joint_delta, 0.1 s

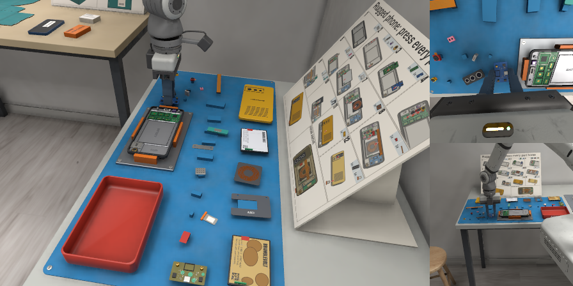R joints -36 52 95 0 34 49, 524 335 21, 0 0 -100, -23 -97 1, 27. Torso joints 545. Camera 502 -311 407, 17 75 -64, 98 -18 5

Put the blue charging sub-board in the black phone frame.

R509468523500509491498
